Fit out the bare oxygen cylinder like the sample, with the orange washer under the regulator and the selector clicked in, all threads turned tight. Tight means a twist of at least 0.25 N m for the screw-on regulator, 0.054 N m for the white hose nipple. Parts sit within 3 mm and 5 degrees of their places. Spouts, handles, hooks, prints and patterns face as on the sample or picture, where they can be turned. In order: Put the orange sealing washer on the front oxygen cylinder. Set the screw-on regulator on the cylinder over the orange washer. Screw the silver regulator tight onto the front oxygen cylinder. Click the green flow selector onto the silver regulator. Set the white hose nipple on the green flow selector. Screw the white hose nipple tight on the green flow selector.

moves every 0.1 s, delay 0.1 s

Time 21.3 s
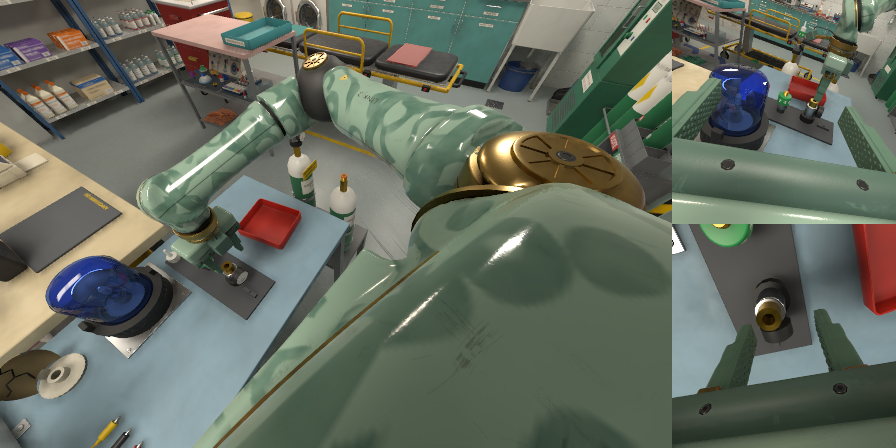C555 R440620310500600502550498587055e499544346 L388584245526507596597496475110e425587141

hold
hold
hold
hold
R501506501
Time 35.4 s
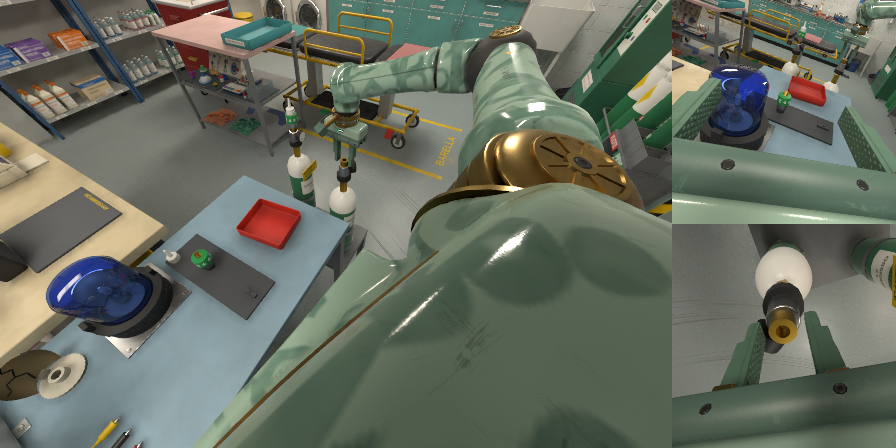C555 R510615391500600500413500549039e568538354 L388584245526507596597496475110e425587141

R501499500500444500500
R500499500500444501500
R500500500500444501500
R500500500500444500500
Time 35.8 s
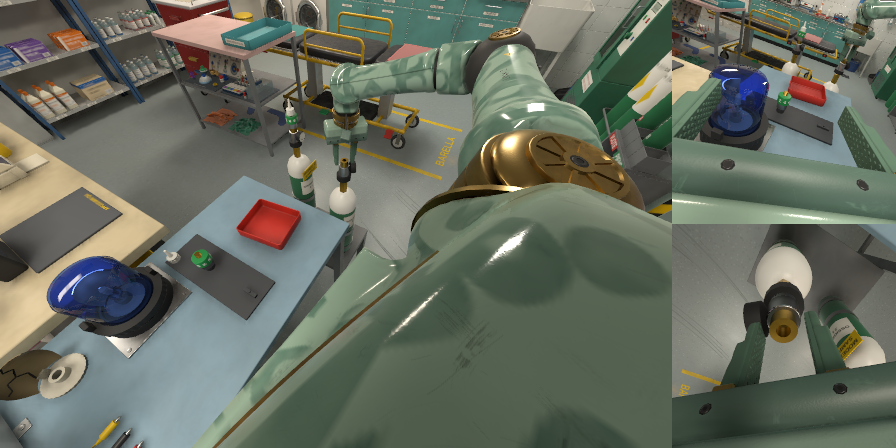C555 R510615391500600500405500470039e568538354 L388585245526507596597496475110e425587141

R500500500500444500500
R500500500500444500500
R501500500501443500500e499499501
R501499500501443500500
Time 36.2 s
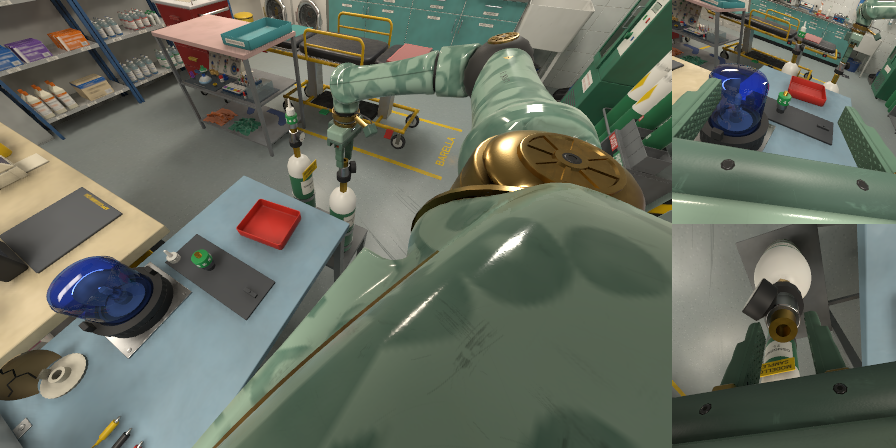C555 R510615391500600499455500410039e569539354 L388585245526507596597496475110e425587141

R500499500500444501500
R500500499500444500500
R500500500500444500500
R500500500500444500500
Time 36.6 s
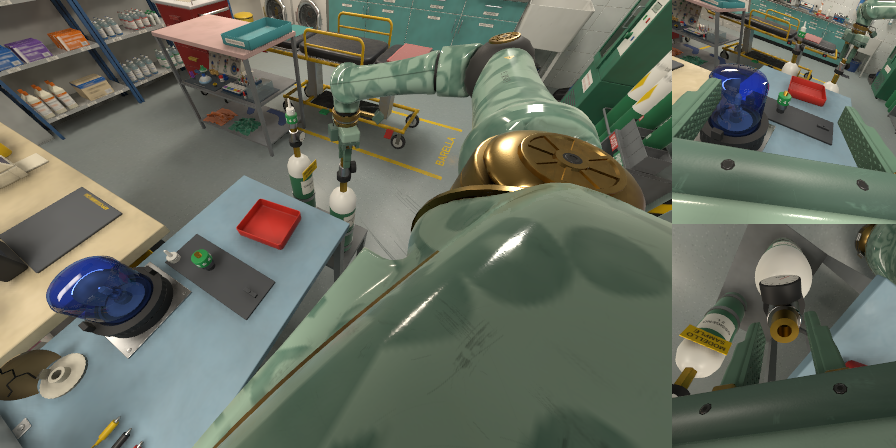C555 R511615391500600500534500406039e569539354 L388584245526507596597496475110e425587141

R500500500500444501500
R500499500500444501500
R501499499500444500500e502498499
R500499499501444500500
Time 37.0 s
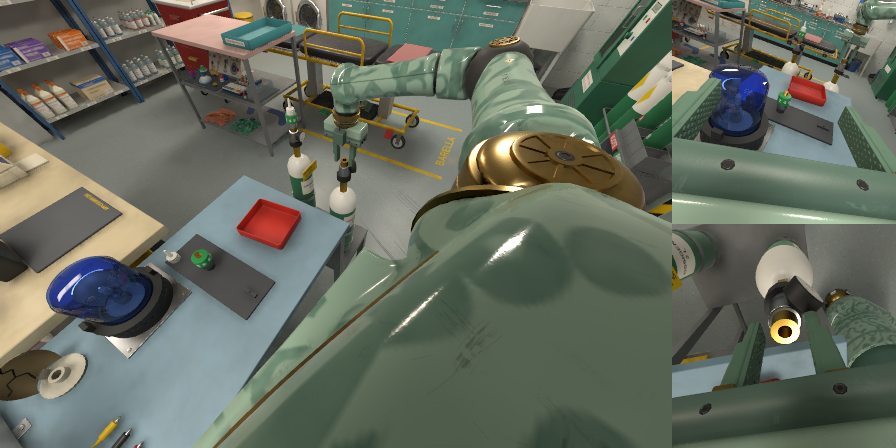C555 R511615391500600500592500460039e569541353 L388584245526507596597496475110e425587141

R499499500501449501500
R500500500500456500500
R501500500500469500500
R500500500500481500500
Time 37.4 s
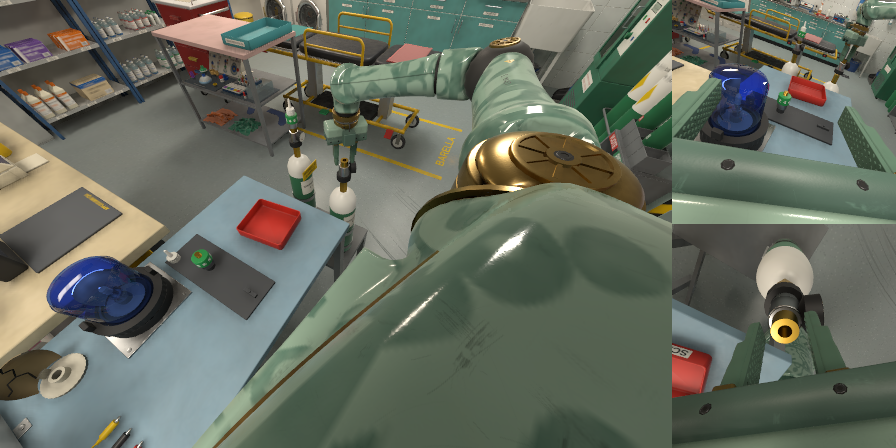C555 R511615391500600500595500531039e569541353 L388585245526507596597496475110e425587141

R500500500500491500500
hold
hold
R500499499500500500476
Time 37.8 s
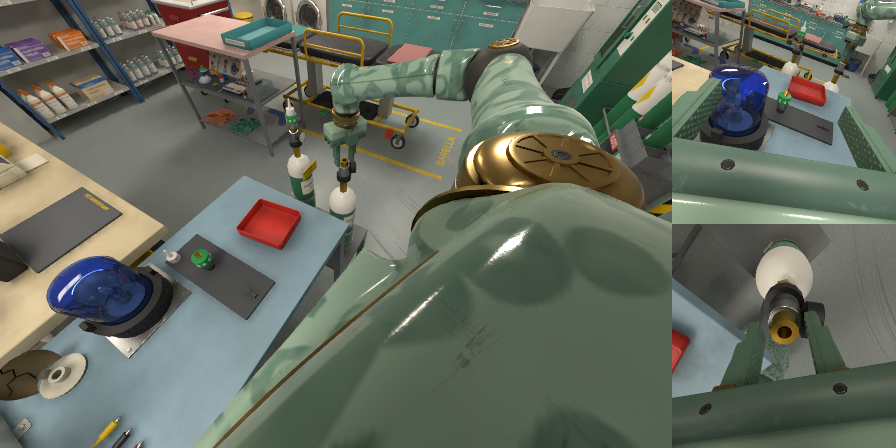C555 R511615391500600500588500548039e569541353 L388585245526507596597496475110e425587141

hold
hold
hold
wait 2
R500499500500514501500
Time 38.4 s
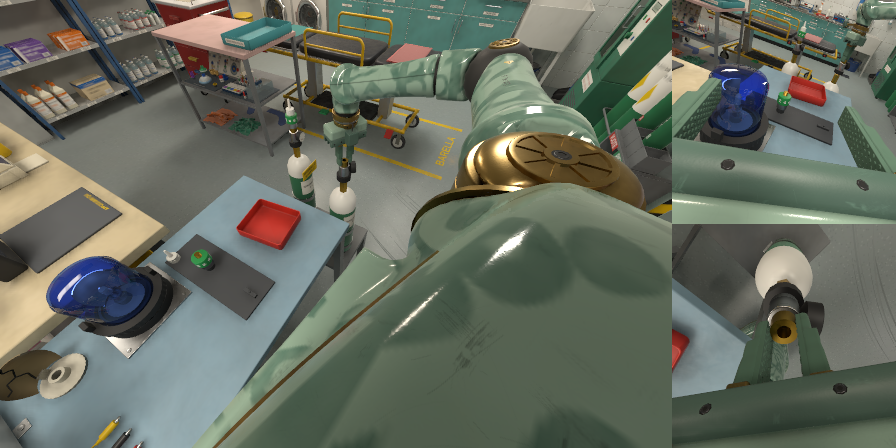C555 R511615391500600500588499548023e569541353 L388585245526507596597496475110e425587141

R500500500500529501500
R500500500500542500500
R500500500500550500500
R500500500500555500500e499496501
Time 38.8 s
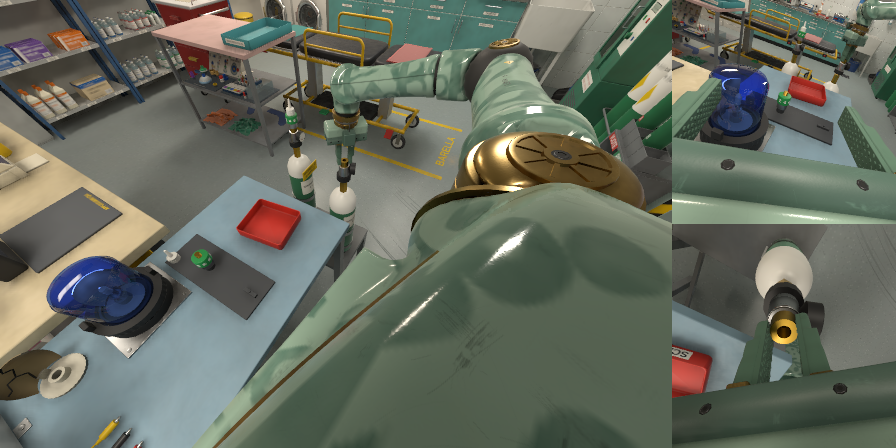C555 R511615391500600500599500514023e569541353 L388585245526507596597496475110e425587141

R500500500500556500500
R500500500500556500500
R500500500500556500500
R500500500500556500500
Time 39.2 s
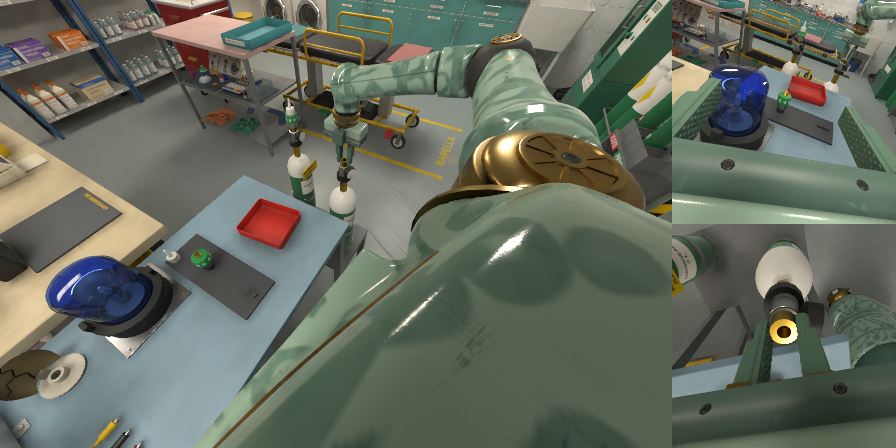C555 R511615391500600500580500439023e569539353 L388584245526507596597496475110e425587141

R499500500500556500500
R499499500499556500500
R499499500499556500500e498496501
R499500500500556500500
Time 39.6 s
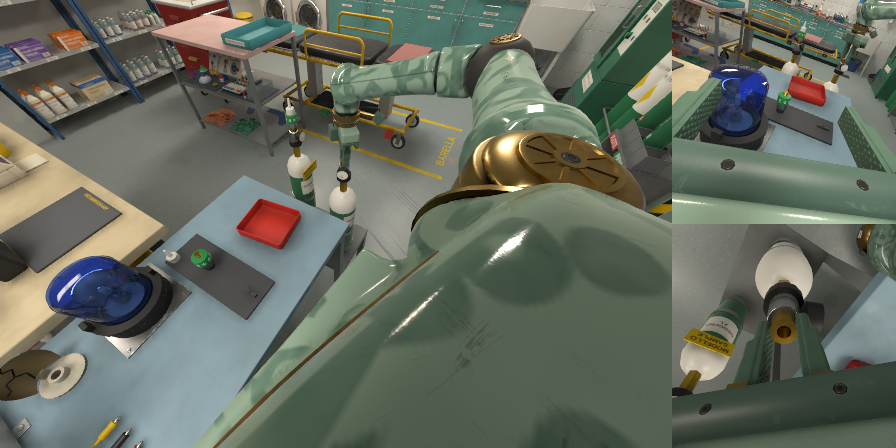C555 R511615391500600500511500401023e569539354 L388584245526507596597496475110e424587141

R499500500500556500500
R500500500500556500500
R500499500500556500500
R499499500500556500500
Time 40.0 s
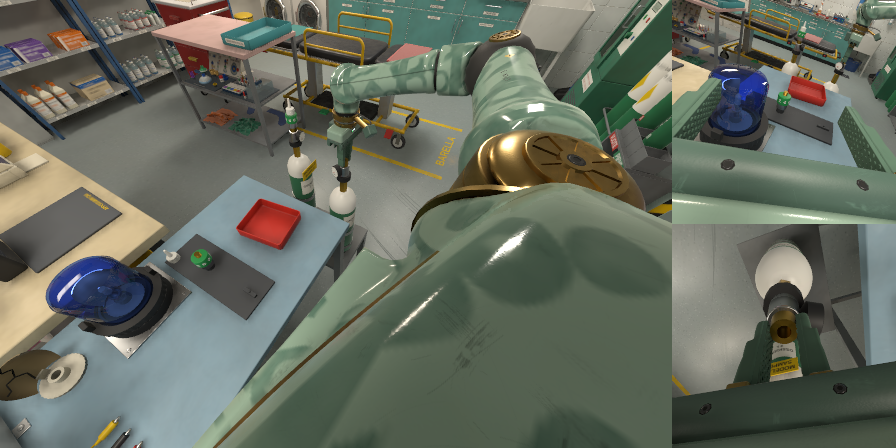C555 R511615391500600500436500423023e569539354 L388584245526507596597496475110e424587141

R499499500500556500500e498496501
R499499500500556500500
R500499500500556500500
R500499500500556500500
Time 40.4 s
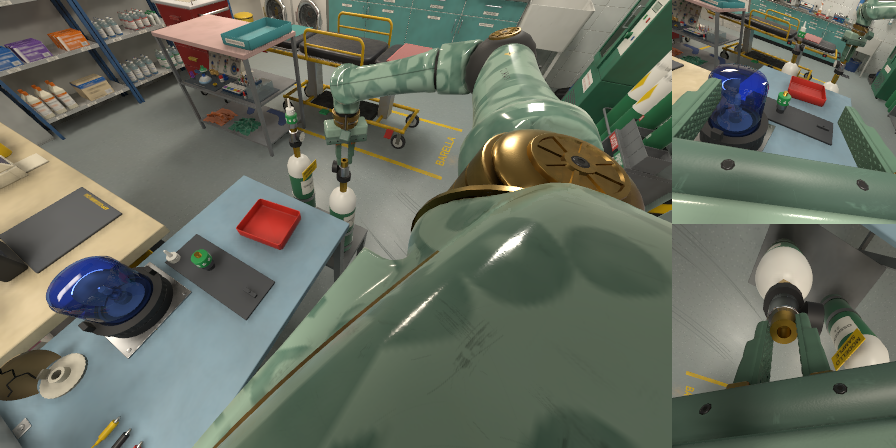C555 R511615391500600500400500493023e568538354 L388584245526507596597496475110e424587141

R500499500500556500500
R500499500500556500500
R500499500499555500500e498495501
R500499500499549500500
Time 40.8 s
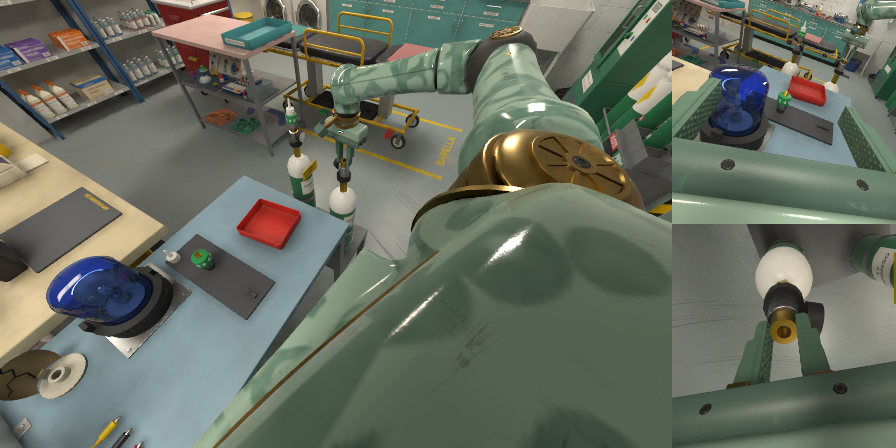C555 R511616391500600500426500567023e569538354 L388584245526507596597496475110e425587141

R500499500500541500500
R500499500500529500500
R500499500500517500521
R500499500500508500500
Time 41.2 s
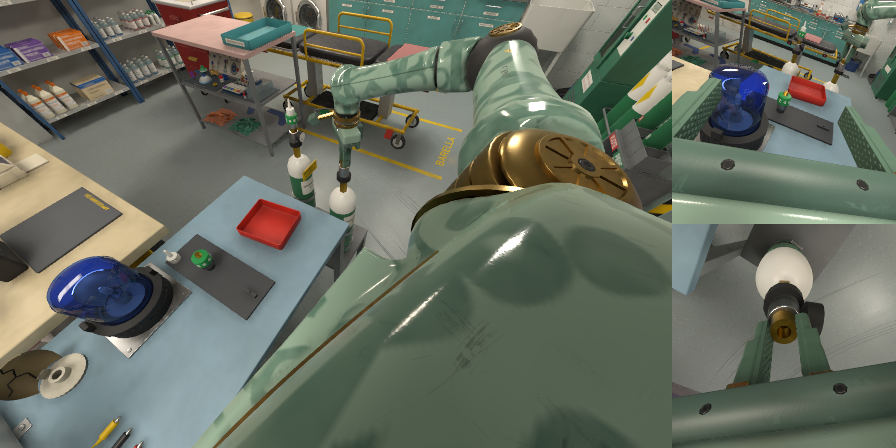C555 R511616391500600500476500597023e568537354 L388585245526507596597496475110e425587141

hold
hold
hold
hold
R500500500500497500494
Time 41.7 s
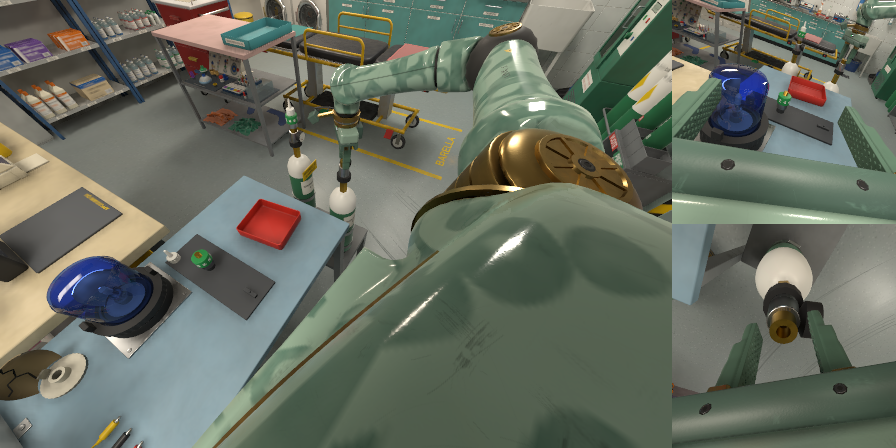C555 R510616391500600500483500599044e568537354 L388585245526507596597496475110e425587141

R500500500500486500500
R500500500500473500500
R501500499500459500500
R501499499500450500500
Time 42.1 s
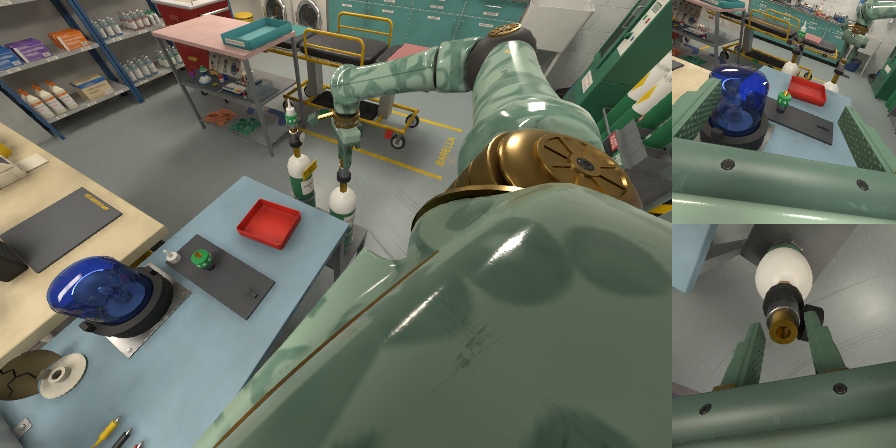C555 R510616391500600500464500593038e568537354 L388585245526507596597496475110e425587141

R501499500500445500500
R500500500500444500500
R500500500500444500500e500499500
R500500500500444500500
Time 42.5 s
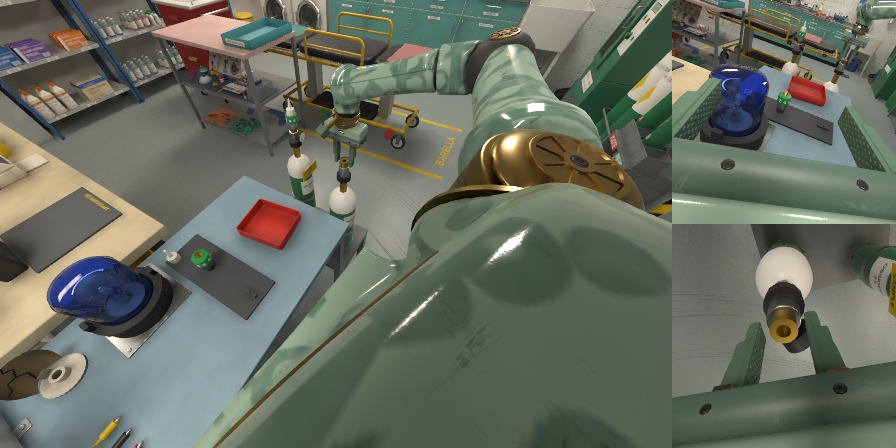C555 R511616391500600500410500543038e568538354 L388585245526507596597496475110e425587141

R500499500500444501500
R500500500500444500500
R501500500500444500500
R500500500500443500500
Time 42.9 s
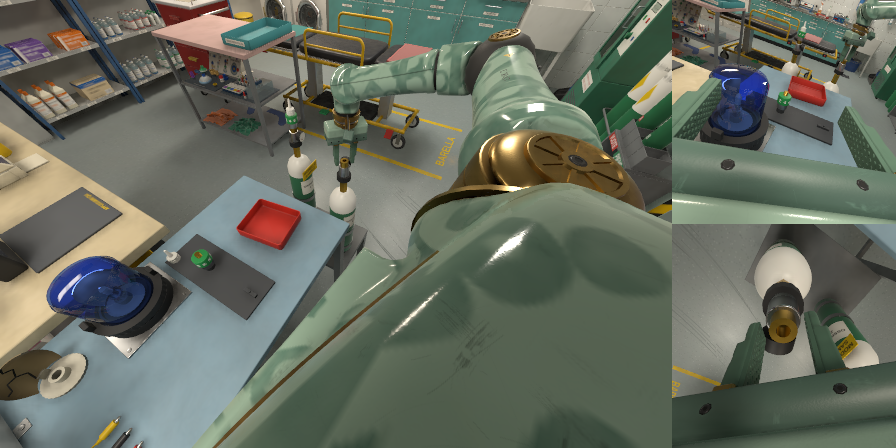C555 R511616391500600500406500465038e568538354 L388585245526507596597496475110e425587141

R501500499500444500500
R500499500500444500500e500499500
R500499500500444501500
R500499500500444501500
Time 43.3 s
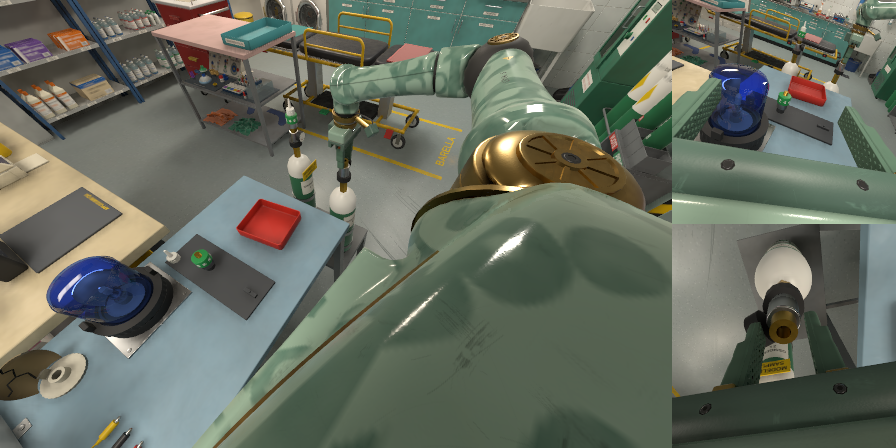C555 R511616391501600500461500408038e568539354 L388585245526507596597496475110e425587141

R501500499501444500500
R501500500501444500500
R500500500500444500500
R500500500500444500500e500500500
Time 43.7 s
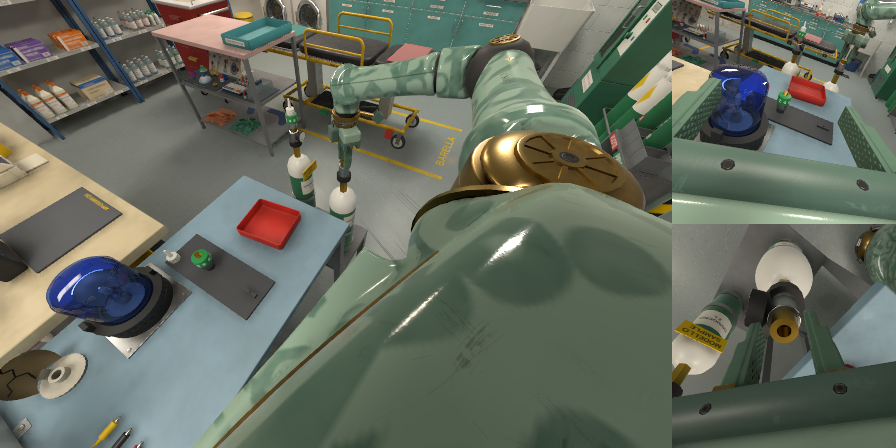C555 R511615391500600500540500408038e569540353 L388584245526507596597496475110e425587141

R500500499500444500500
R500499500500444501500
R500500500500444501500
R500499500500444500500
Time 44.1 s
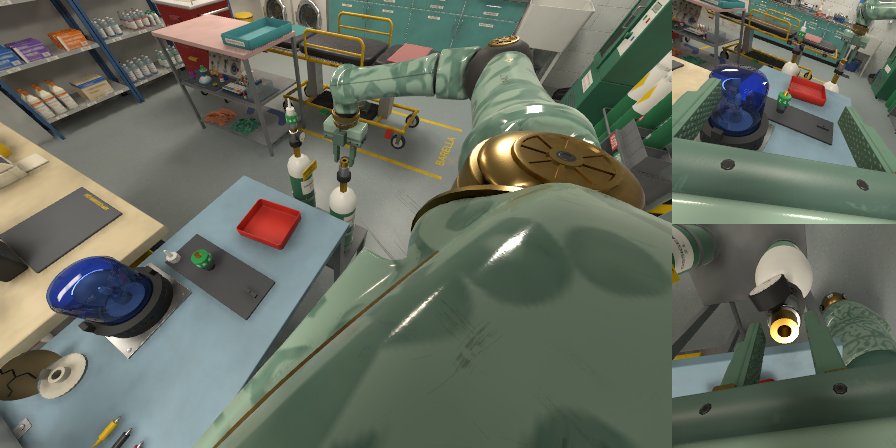C555 R511616391500600500594500465038e569540353 L388585245526507596597496475110e425587141

R500499499500444500500e500499500
R500500499500444501500
R500500500500449501500
R501500500501456500500
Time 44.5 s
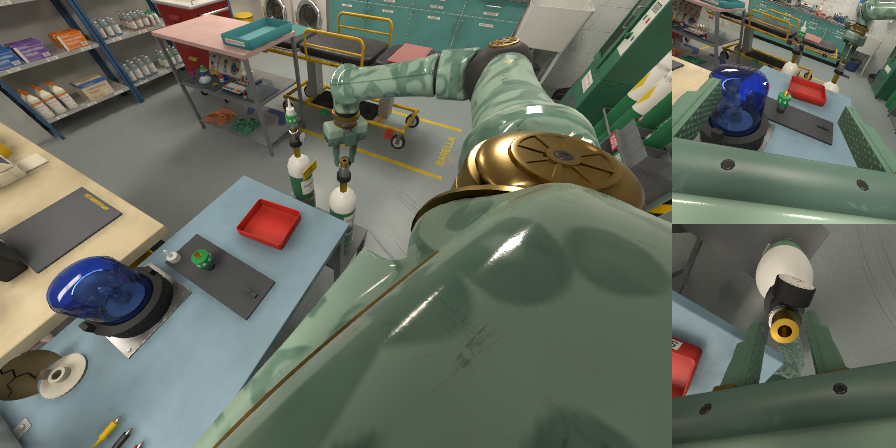C555 R511616391500600500590500544038e569541353 L388585245526507596597496475110e425587141

R500499500501469500500
R500499500500481500500
R500500500500491500500
R500500500
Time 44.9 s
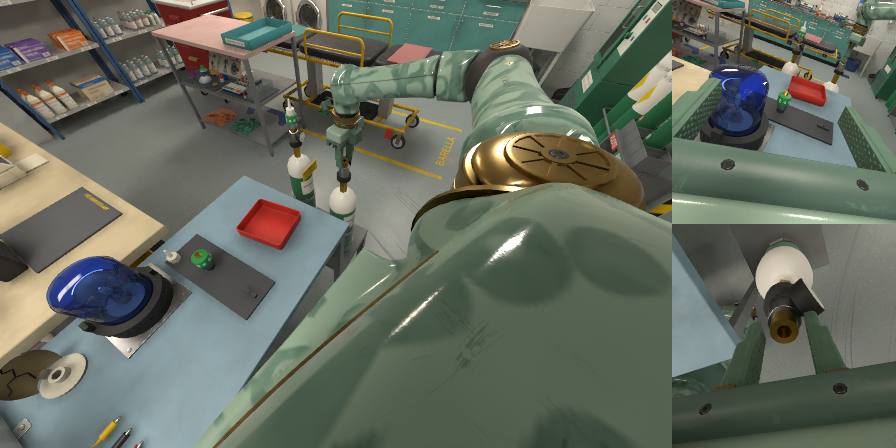C555 R511616391500600500560500580038e569541353 L388585245526507596597496475110e425587141

hold
R500499500500500500476
hold
hold
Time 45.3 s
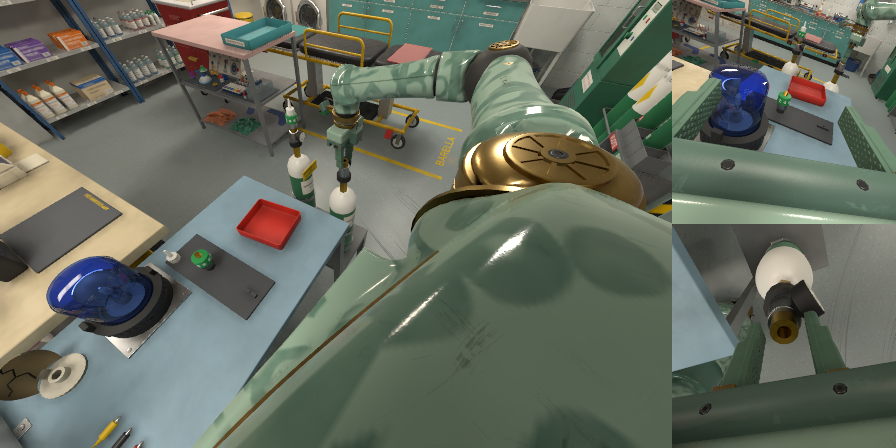C555 R511616391500600500557500582034e569541353 L388585245526507596597496475110e425587141

hold
hold
hold
R500500499500514500500
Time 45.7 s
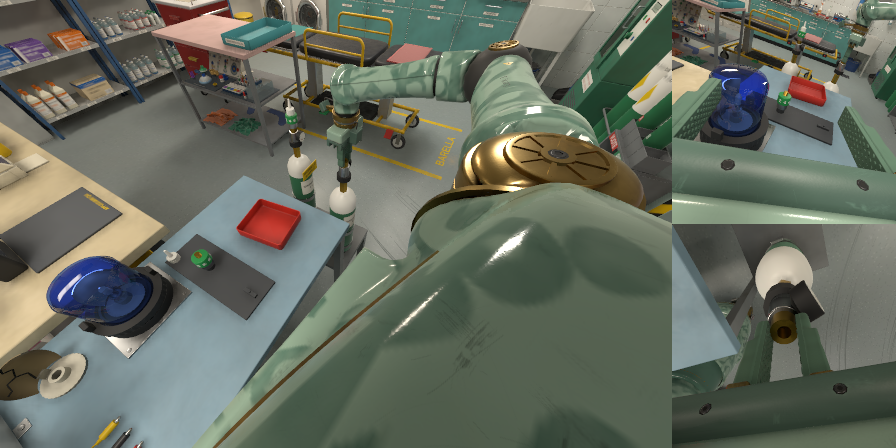C555 R511616391500600500557500582023e569541353 L388585245526507596597496475110e425587141

R500500499500529500500
R500500499500543500500
R500500499500551500500e499496501
R500500499500555500500
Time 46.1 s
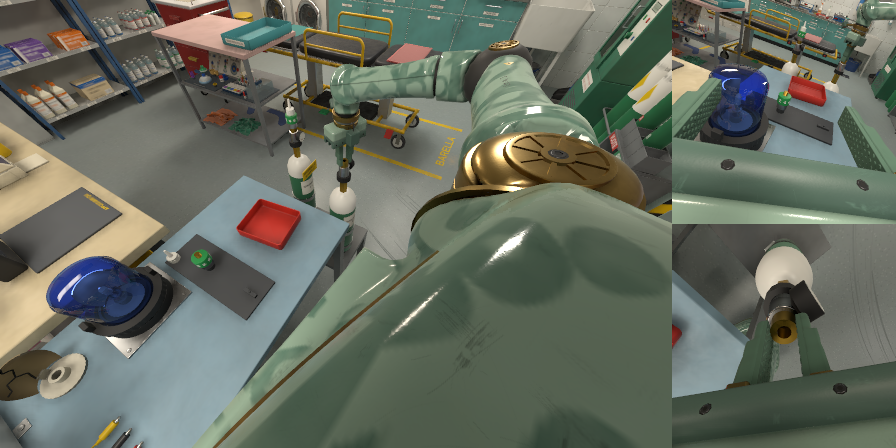C555 R511616391500600501588500548023e569541353 L388585245526507596597496475110e425587141

R500500499500557500500
R500500499499557500500
R500500499499556500500
R500500499500556500500
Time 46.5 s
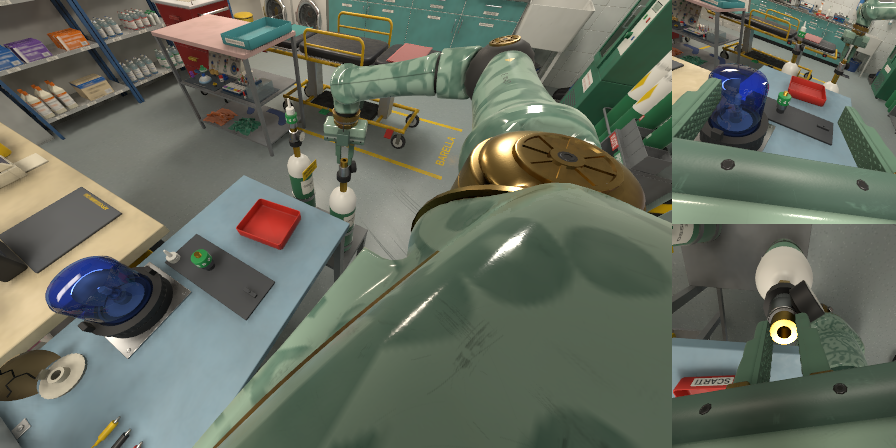C555 R511615391500600500595500469023e569540353 L388584245526507596597496475110e425587141

R500500499500557500500
R499500499500557500500e498496501
R499500499500557500500
R499500500499557500500
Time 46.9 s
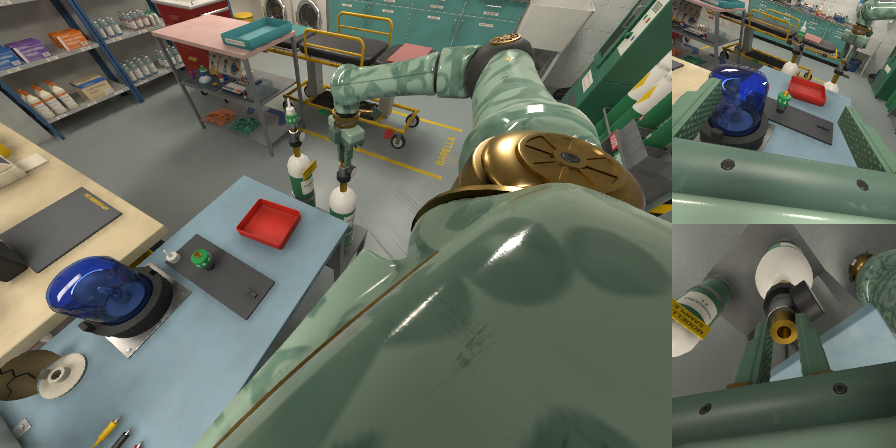C555 R511616391500600500543500410023e569540354 L388584245526507596597496475110e424587141

R499500500499556500500
R499500500500557500500
R499500500500557500500
R499500500500557500500
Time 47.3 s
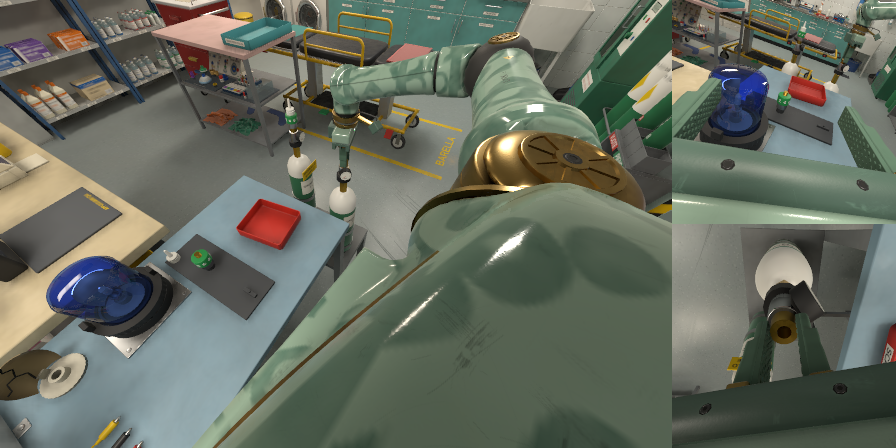C555 R511616391501600500464500407023e569539354 L388584245526507596597496475110e424587141

R499500500500557500500e500496500
R499500500500557500500
R499500500500557500500
R499500501500556500500
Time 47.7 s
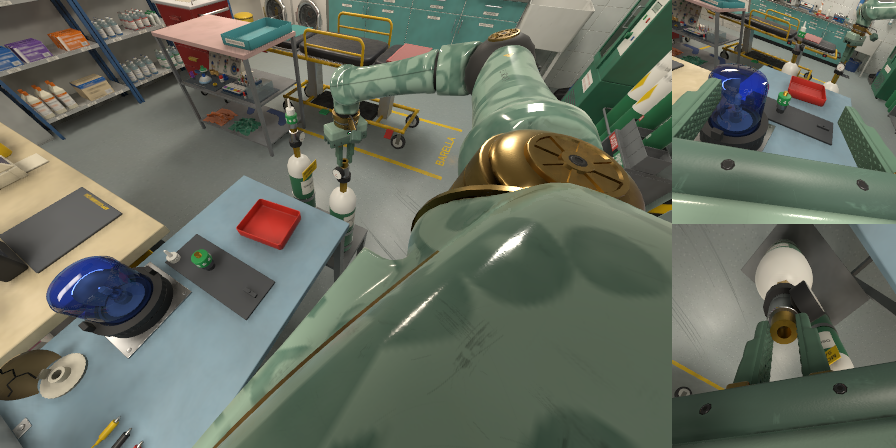C555 R511616391500600500407500463023e568538354 L388584245526507596597496475110e424587141

R499499501500556500500
R500500501500557500500
R500500501500557500500e499495501
R500500501500557500500
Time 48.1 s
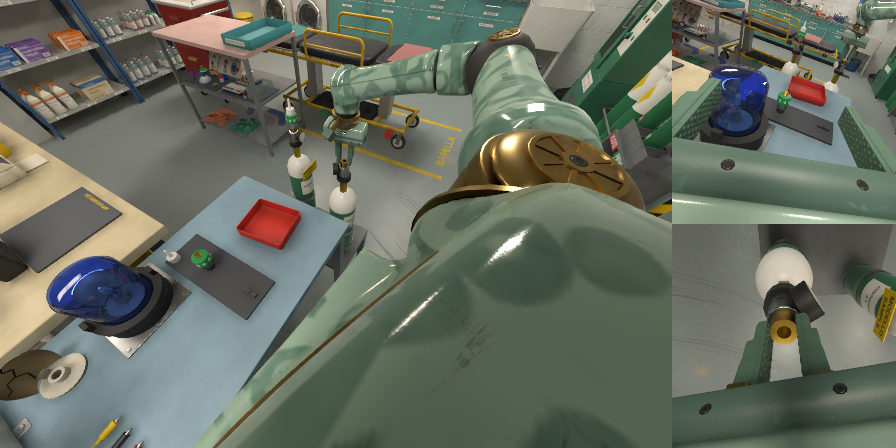C555 R511616391500600500409500542023e568538354 L388584245526507596597496475110e425587141

R500500501500556500500
R500500501500550500500
R500499500500542500500
R500499500500529500500
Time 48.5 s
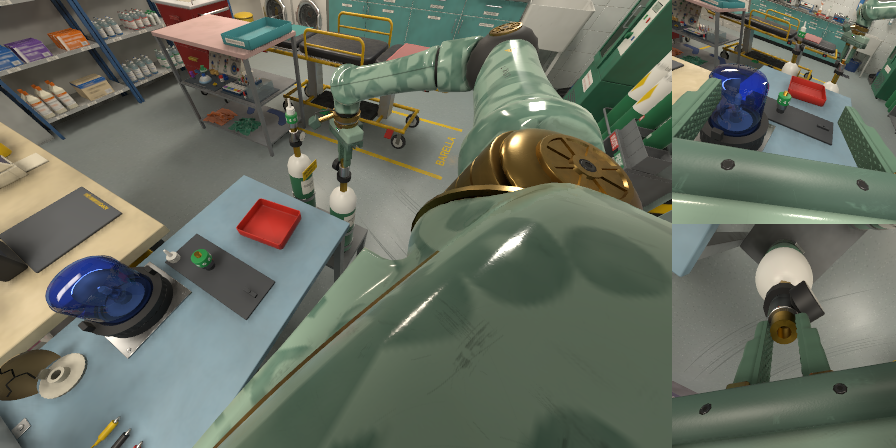C555 R511616391500600500462500593023e568536354 L388584245526507596597496475110e425587141

R500499500500517500521
R500499500500508500500
hold
hold
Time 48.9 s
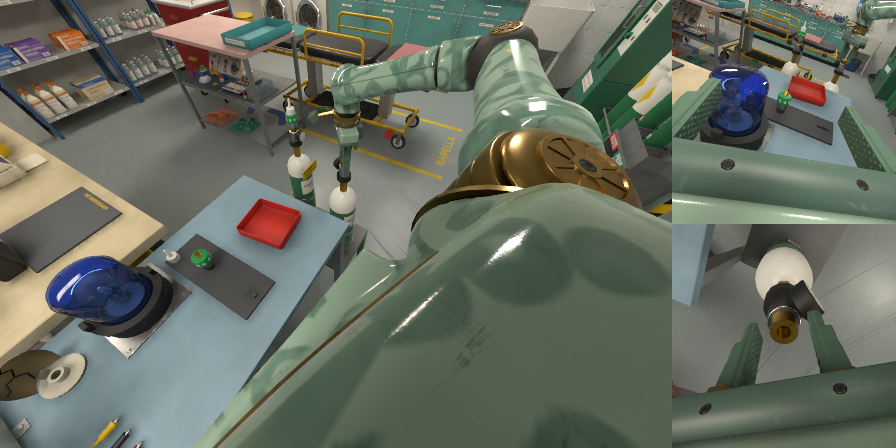C555 R511615391500600500484500599044e568536354 L388584245526507596597496475110e425587141

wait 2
R500500500500498500494
R500500500500486500500
R501500500500472500500
R501500500500458500500
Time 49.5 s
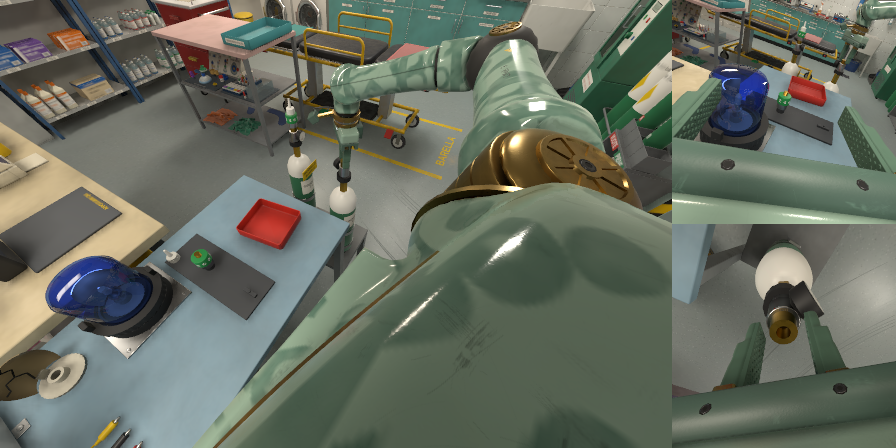C555 R510615391500600500477500597038e568536354 L388584245526507596597496475110e425587141

R501500499500448500500e500499500
R500499500500444500500
R500499500500443500500
R500500500500443500500
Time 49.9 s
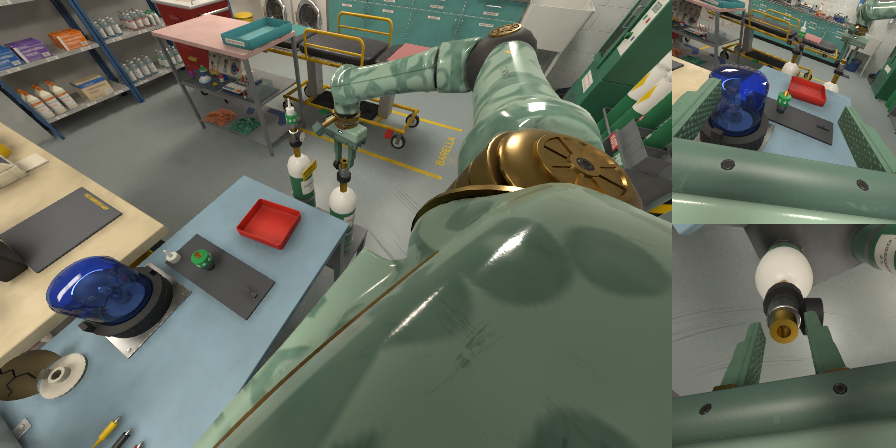C555 R511616391500600500420500560038e568537354 L388584245526507596597496475110e425587141

R501500500500442500500
R501500499500442500500
R500500500500443500500
R500500500500443500500
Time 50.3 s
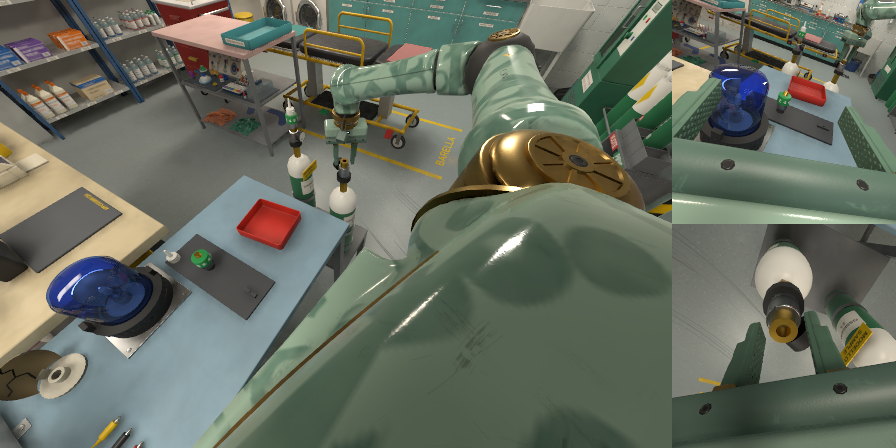C555 R511616391500600500402500482038e568538354 L388584245526507596597496475110e425587141

R500500500500442500500e500499500
R501499500500442501500
R500499500500444501500
R501500499500449500500
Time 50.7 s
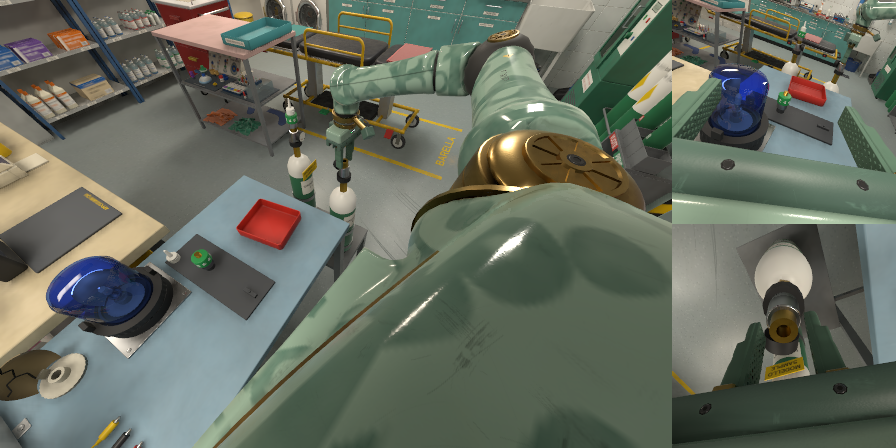C555 R511616391500600500447500415038e569539354 L388584245526507596597496475110e425587141

R500500500500455500500
R500500500500468500500
R500499500501480500500
R500499499501490500500
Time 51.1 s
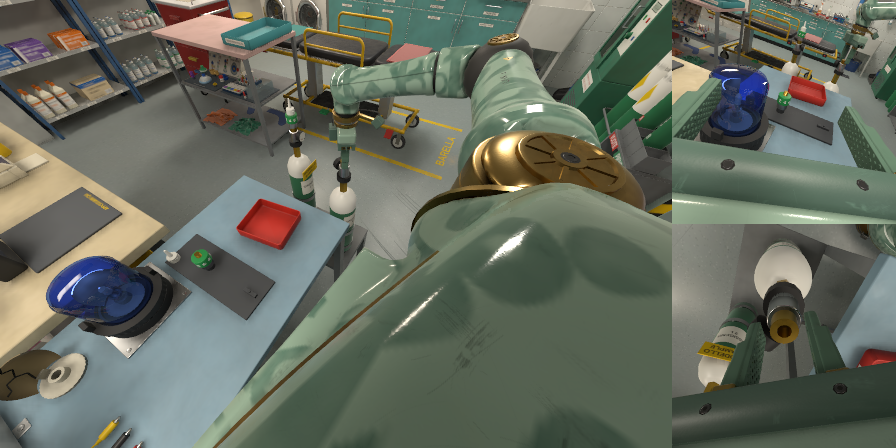C555 R511616391500600499508499400038e569540354 L388584245526507596597496475110e425587141

R500500499500497500500
R500500500
R500500500500501500477
hold
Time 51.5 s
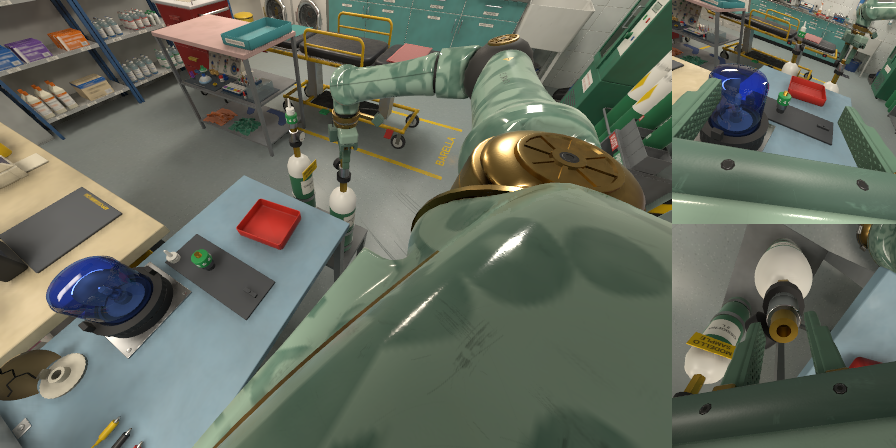C555 R511616391500600500516500401038e569540354 L388584245526507596597496475110e425587141

R501499500500500500500
hold
hold
hold
R500499500500514500500
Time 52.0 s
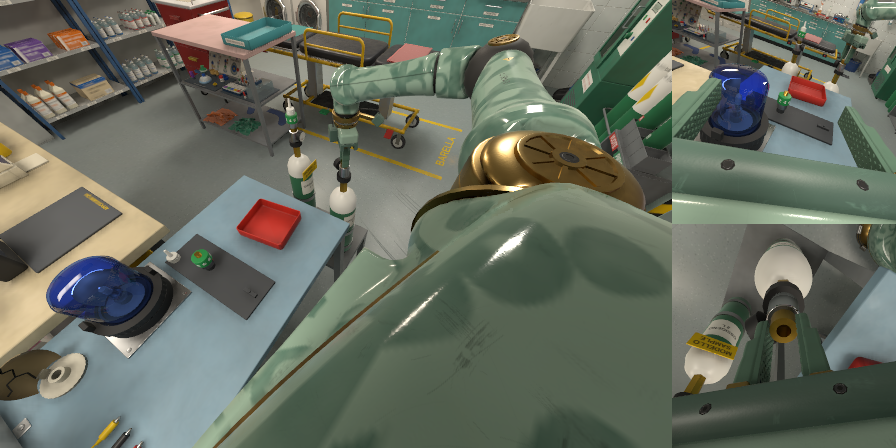C555 R511616391500600500516500401023e569540354 L388584245526507596597496475110e425587141

R500499500500529500500
R500499500500543500500e500496500
R500499500500552500500
R500499500500556500500
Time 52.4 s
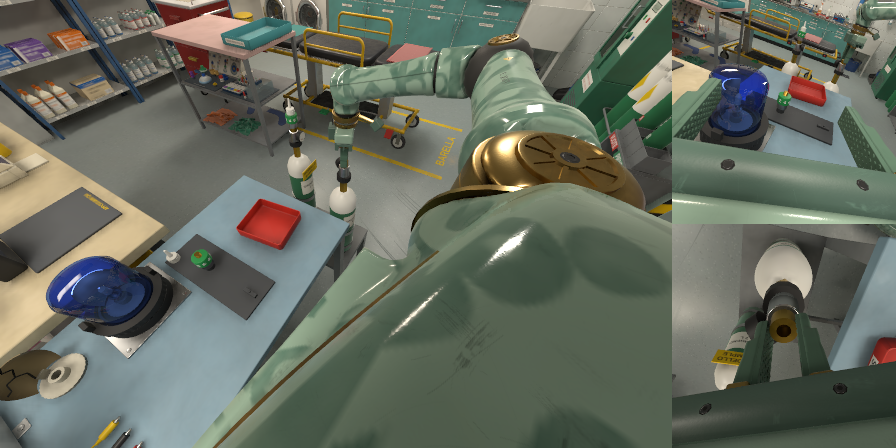C555 R511616391500600500480500402023e569539354 L388584245526507596597496475110e425587141

R501499500500557500500
R500499499500557500500
R500499499499558500500e500496500
R500499499499558500500
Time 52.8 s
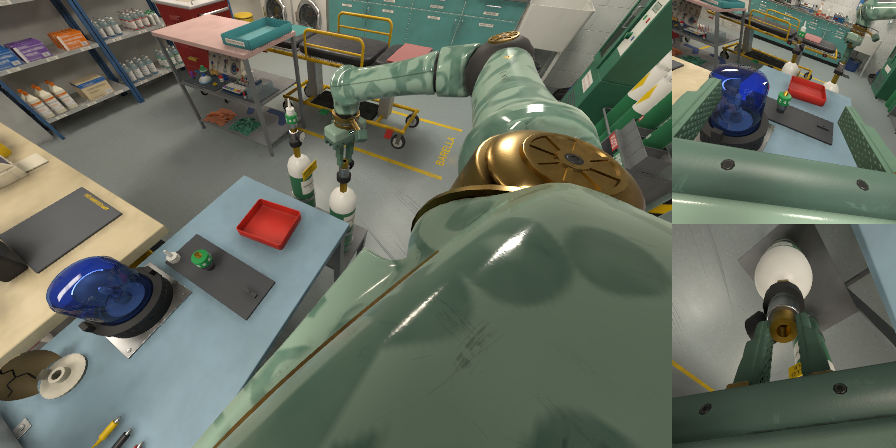C555 R511616391500600500415500447023e569539354 L388585245526507596597496475110e425587141

R500499499500558500500
R500499499500557500500
R500499499500555500500
R500499499499548500500
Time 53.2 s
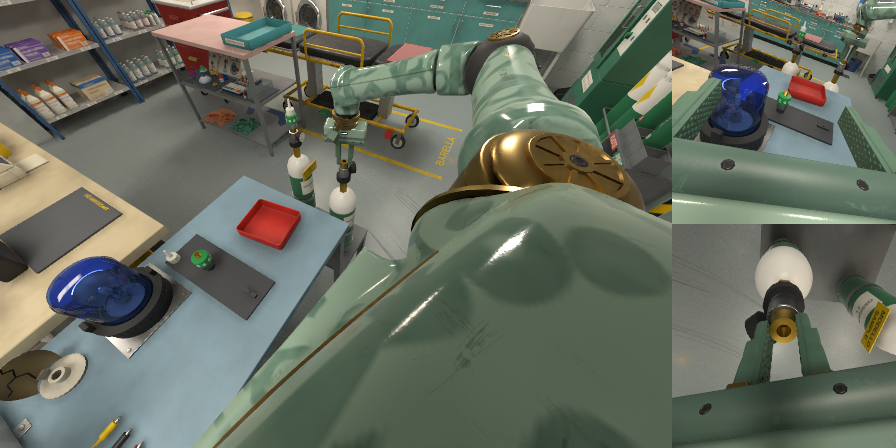C555 R511616391500600500404500527023e568538354 L388585245526507596597496475110e425587141

R499499499499539500500e498496501
R499499499500529500500
R499499499500521500500
R499499500500515500500
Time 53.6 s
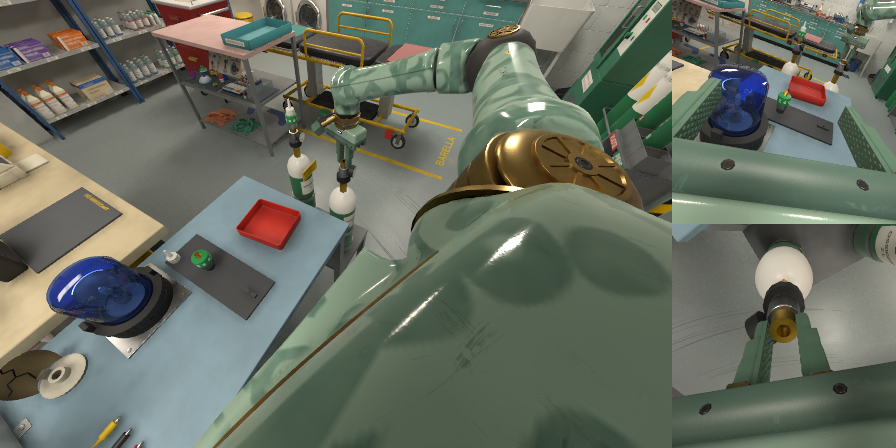C555 R511616391500600500434500575023e568537354 L388585245526507596597496475110e425587141

R499499500500511500500
R499499500500507500500
hold
hold
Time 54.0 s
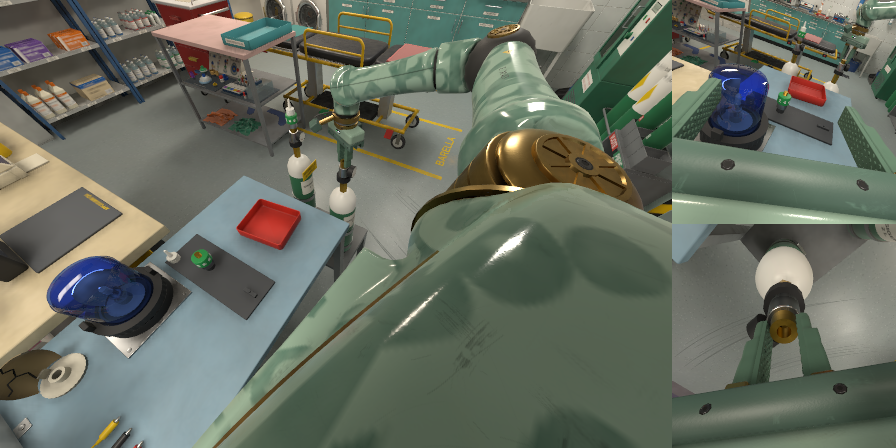C555 R511616391500600500446500584024e568537354 L388585245526507596597496475110e425587141

R500499500500501500526
hold
hold
R500500500
